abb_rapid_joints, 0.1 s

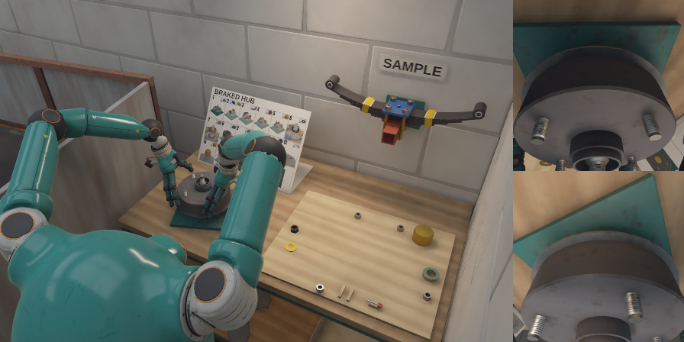R joints 117 24 -123 69 -39 44 54, 552 26 84, 10 24 -97, -98 21 -5, 126, tips 0 -86 138, 12 85 140, -12 86 139. L joints 108 55 -115 82 -52 49 39, 554 173 95, 10 -27 -96, 99 16 6, 126, tips 0 86 139, 12 -85 140, -12 -86 139. Torso joints 486. Base. Camera -402 -486 1010, 74 30 -61, 35 -94 -4
T_ROB_R: MoveAbsJ [116.9,24.3,-123.2,68.6,-38.7,44.3,54.0], vmax, fine, tool0;
T_ROB_R: g_MoveTo 126.1;
T_ROB_R: Set_thumb [0.0,-86.3,138.0];
T_ROB_R: Set_index [11.5,84.8,140.0];
T_ROB_R: Set_middle [-11.5,85.5,139.4];
T_ROB_L: MoveAbsJ [108.4,54.8,-114.9,81.9,-51.9,49.2,39.2], vmax, fine, tool0;
T_ROB_L: g_MoveTo 126.1;
T_ROB_L: Set_thumb [0.0,86.4,138.6];
T_ROB_L: Set_index [11.5,-84.8,139.9];
T_ROB_L: Set_middle [-11.5,-85.8,139.5];
Set_torso [486.0];
Set_base [0.0,0.0,0.0];

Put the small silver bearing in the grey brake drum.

T_ROB_R: MoveAbsJ [117.8,28.7,-125.0,73.4,-39.3,43.5,54.7], vmax, fine, tool0;
T_ROB_R: Set_thumb [0.0,-87.1,138.0];
T_ROB_R: Set_index [11.5,84.3,140.7];
T_ROB_R: Set_middle [-11.5,85.1,139.7];
T_ROB_L: MoveAbsJ [114.5,58.2,-118.4,86.2,-53.1,49.4,43.0], vmax, fine, tool0;
T_ROB_L: Set_thumb [0.0,86.9,138.7];
T_ROB_L: Set_index [11.5,-84.4,140.4];
T_ROB_L: Set_middle [-11.5,-85.9,139.6];
Set_base [0.0,-0.1,0.0];
